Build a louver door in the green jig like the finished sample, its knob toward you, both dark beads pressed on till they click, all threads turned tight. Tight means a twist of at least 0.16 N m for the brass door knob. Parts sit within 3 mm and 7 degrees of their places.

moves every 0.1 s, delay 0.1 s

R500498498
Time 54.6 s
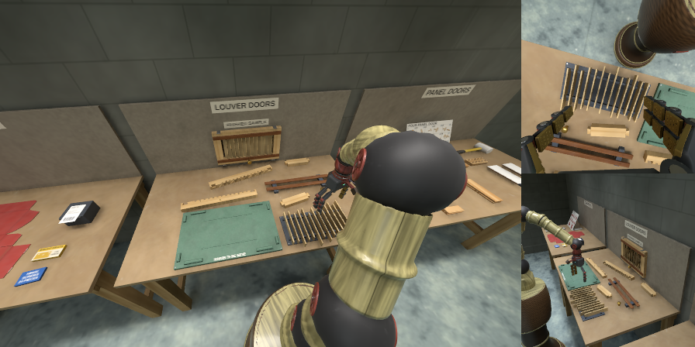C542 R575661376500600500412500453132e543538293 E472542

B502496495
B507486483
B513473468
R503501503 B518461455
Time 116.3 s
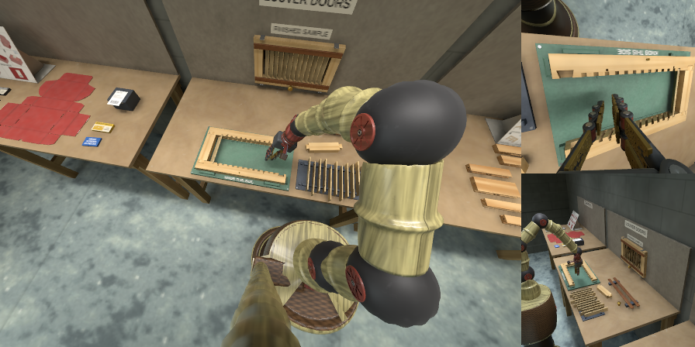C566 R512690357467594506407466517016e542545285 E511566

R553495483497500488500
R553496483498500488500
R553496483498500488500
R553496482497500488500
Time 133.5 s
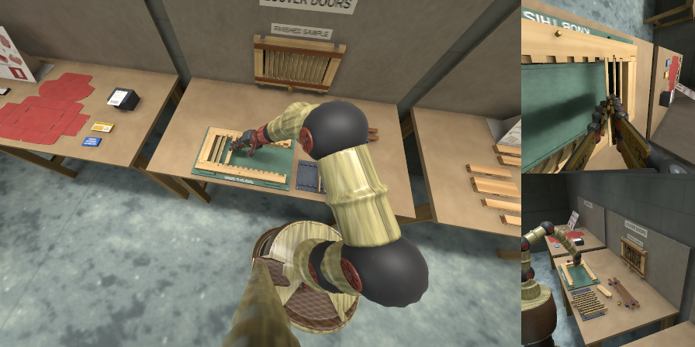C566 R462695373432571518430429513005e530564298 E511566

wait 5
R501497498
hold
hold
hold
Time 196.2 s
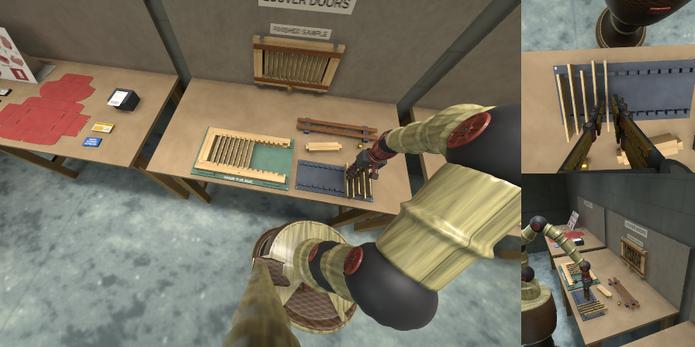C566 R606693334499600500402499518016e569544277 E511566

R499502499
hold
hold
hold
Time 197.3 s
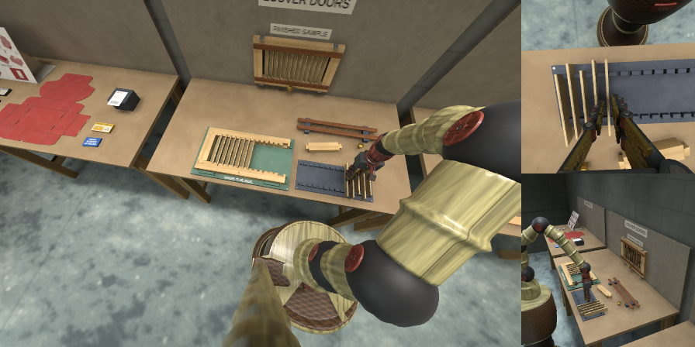C566 R606696334500600500402500518016e570545279 E511566

R500501499
R500503499
R500507499
R500510499
R499511499
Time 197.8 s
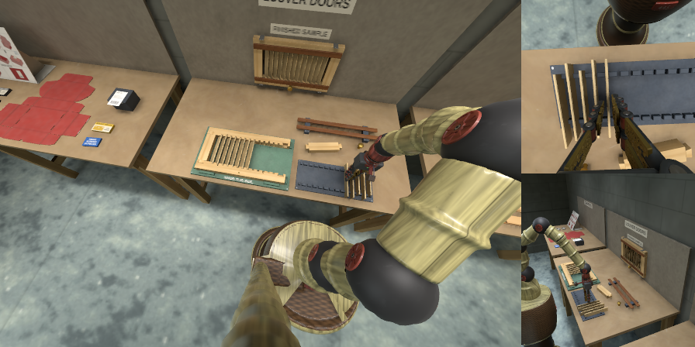C566 R606698334500600500402500518016e571546280 E511566

R499511499500500500484
R499508499
R500503499
R500500499
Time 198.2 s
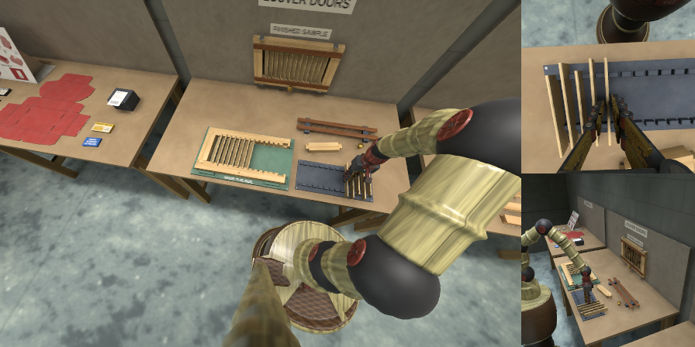C566 R606703334500600499402500518016e573548283 E511566

hold
hold
R499495499
R499489499
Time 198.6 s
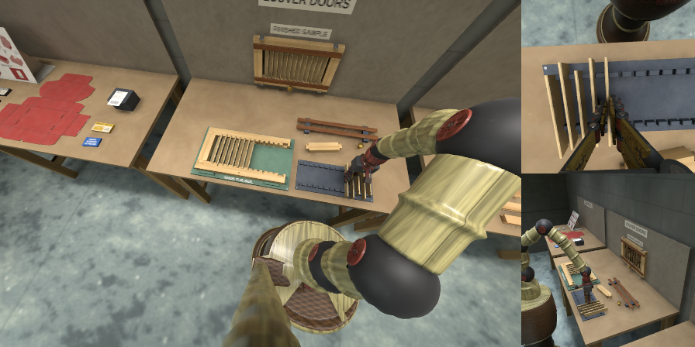C566 R606703334500600500402500518005e573549283 E511566

R499477499
R496467500
R481467505501500504500
R465475510502500508500
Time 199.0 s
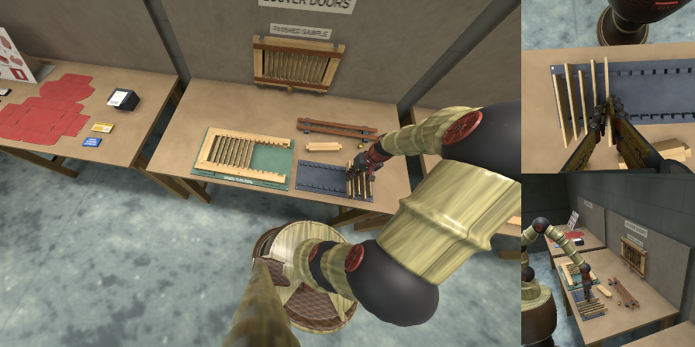C566 R605695334500600500402500518005e569544278 E511566

R453487515502500511500
R447496517503500512500
R445499517503500513500
R445499516504500514500
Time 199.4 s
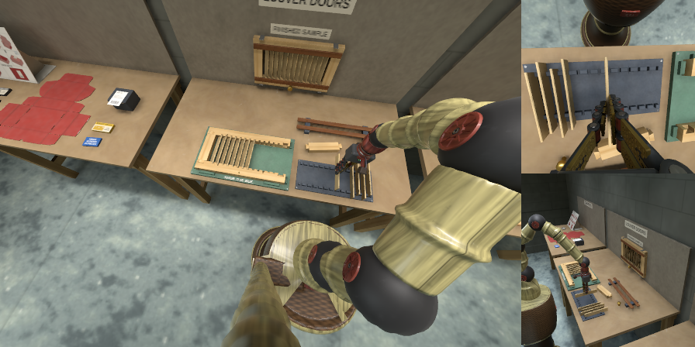C566 R587688340487599503403487518005e564542276 E511566

R445499516504500514500
R445499516504501514500
R445499517504501514500
R445499517504500514500
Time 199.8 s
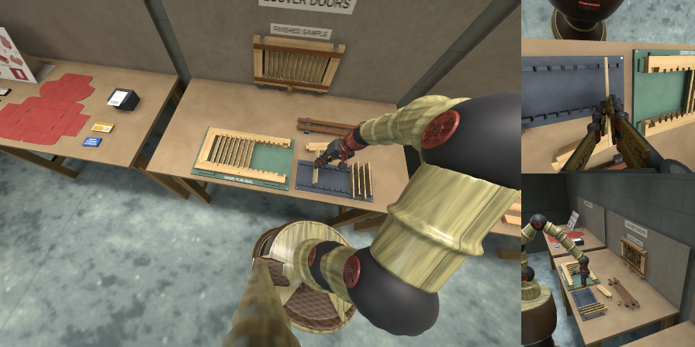C566 R563688347470595507407469518005e561543279 E511566

R445499516504500514500
R446499516504500514500
R446499516504501514500
R446499516504501514500
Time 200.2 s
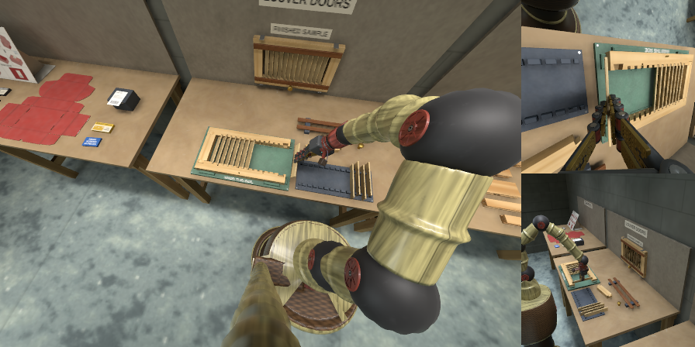C566 R540688355453587511414451516005e557546283 E511566

R447499516504501513500
R448499515504501513500
R452503513503500511500
R459507511502500509500
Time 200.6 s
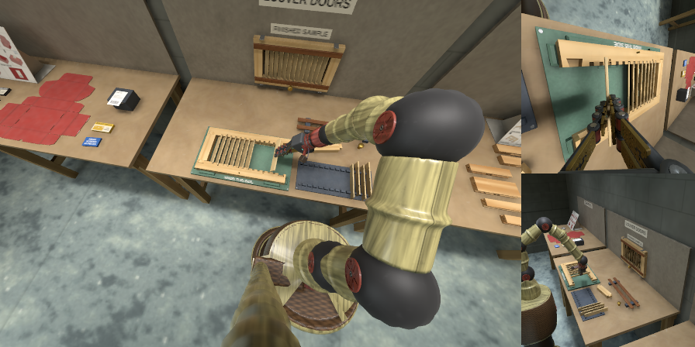C566 R517689362438577515425436515005e553551289 E511566

R469511507502501506500
R479512504
R488509501
R494505499500500501500
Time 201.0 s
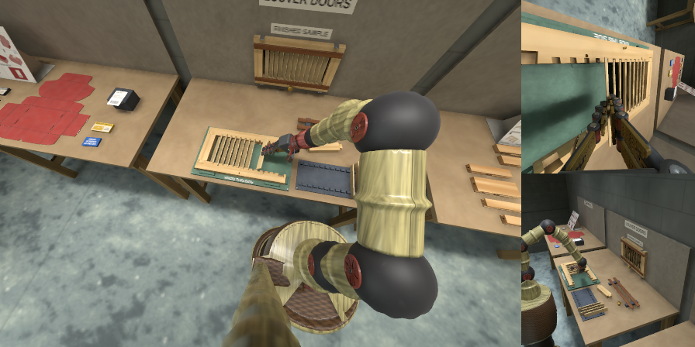C566 R502693365432571517430430514005e549557295 E511566

hold
hold
hold
hold
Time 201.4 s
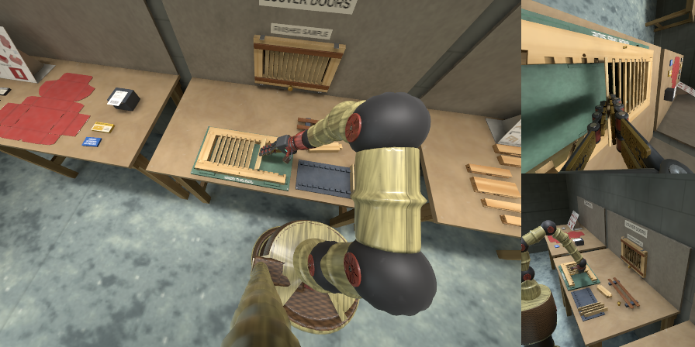C566 R501695366431571517431429514005e548558296 E511566

hold
hold
hold
R502498499
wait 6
R498500499
R496502499
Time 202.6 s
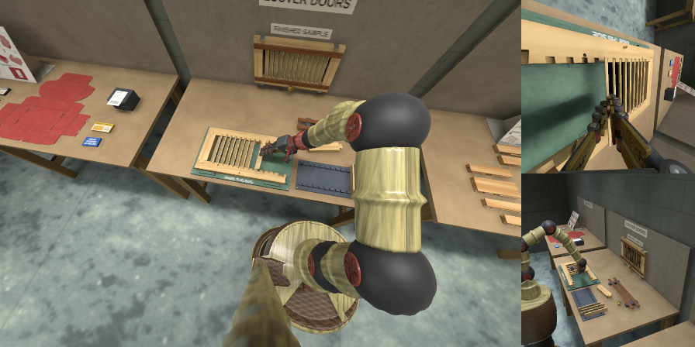C566 R501695366431571517431429514005e548558296 E511566

R495504499
R495504498501500500500
R495504497
R495504498500500500500
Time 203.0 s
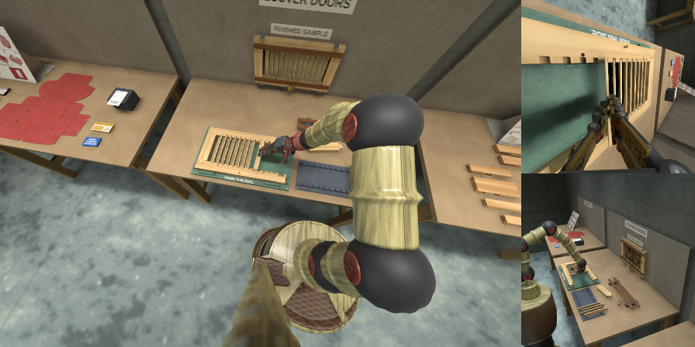C566 R499697366431571517431429513005e547560297 E511566

R493506501499499500500
R491509502498498501500
R490509502498498501500
R491508502498498501500
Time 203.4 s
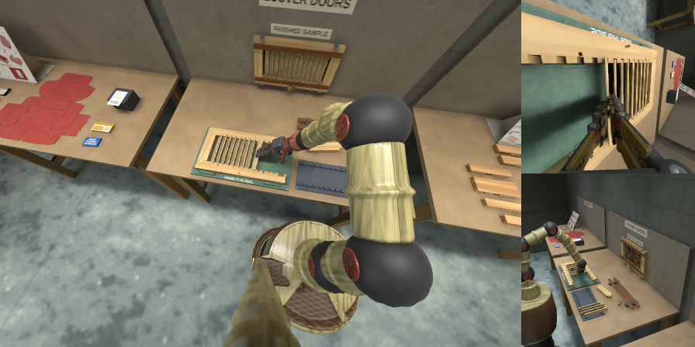C566 R495701367431571515430429513005e545562301 E511566

R495505501
R498501500
hold
hold
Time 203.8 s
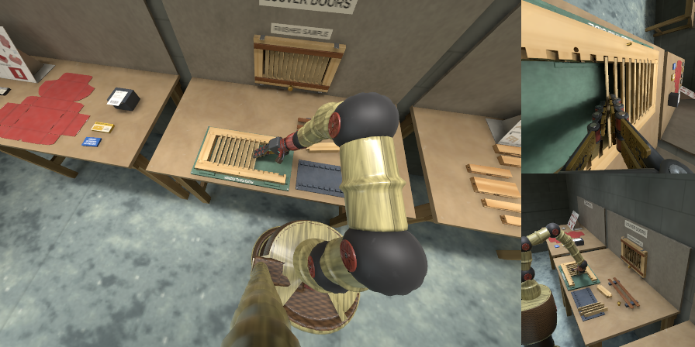C566 R493704367430571512431429514005e544565303 E511566

R501498499500500500510
R500499499500500500507
hold
hold
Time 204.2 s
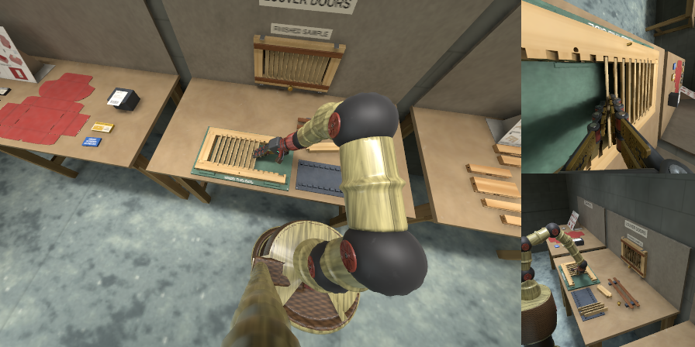C566 R492704367431571513430429513005e544565304 E511566

hold
hold
hold
hold
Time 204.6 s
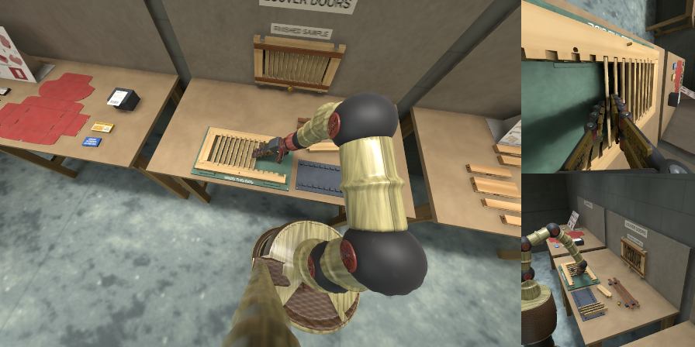C566 R492704367430571513431429513013e544565304 E511566

R504495498
R507492497
R515485496
R525479493500499499500
R537478490499499496500
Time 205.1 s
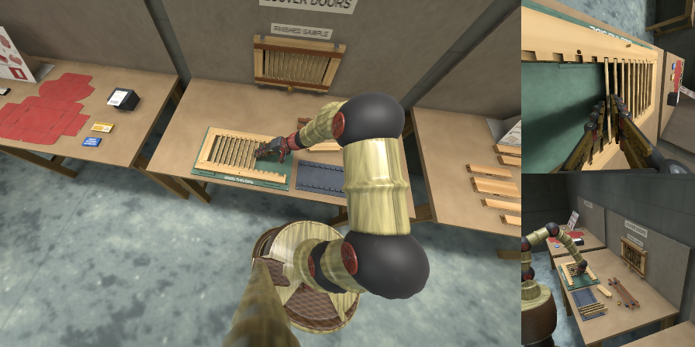C566 R496701366430571513431429513013e546563301 E511566

R546483487498500493503
R551489485498500491500
R552493484498500490500
R553495483497500489500
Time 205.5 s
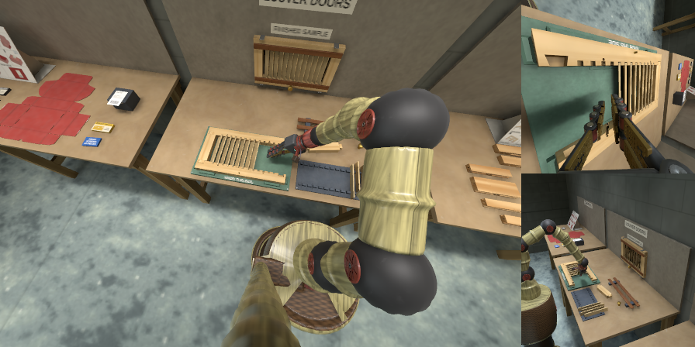C566 R514694362437577512425436514014e552555294 E511566

R553495483497499489500
R554496483498499489500
R554496483498500488500
R554495483497500488500
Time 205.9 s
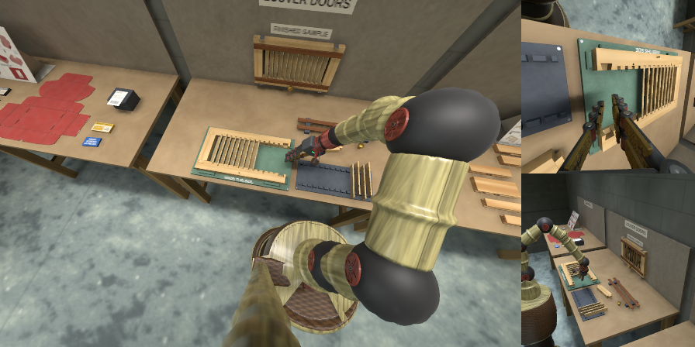C566 R536692355449585509416448515016e558549287 E511566

R554495483497500488500
R554495483497500488500
R553495483497500488500
R553495483497499488500
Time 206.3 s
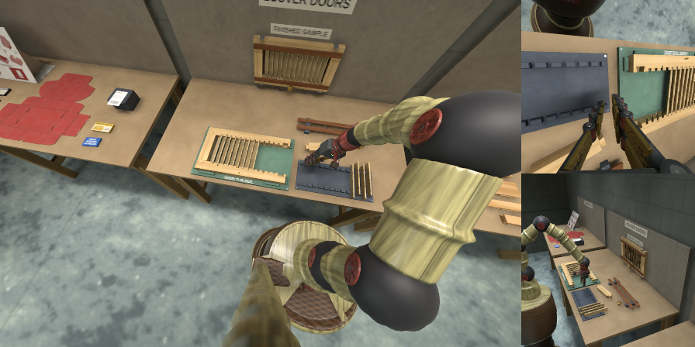C566 R559691349463593507409462517016e562545282 E511566

R554495483497499488500
R554496483498500488500
R554495483498500488500
R553495482497500488500
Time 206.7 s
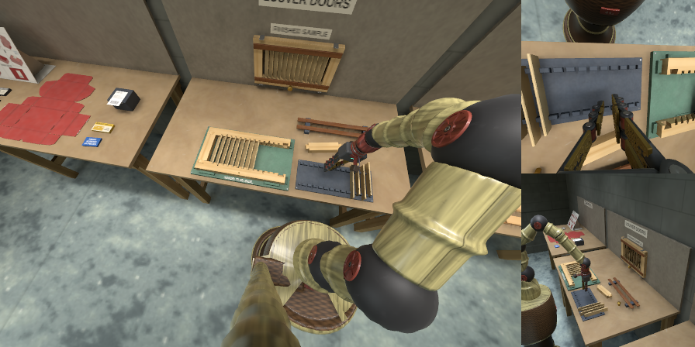C566 R582689342478597504404477517016e565543277 E511566

R553496483497500488500
R550499484497500489500
R545503486498500490500
R530512491499500492500
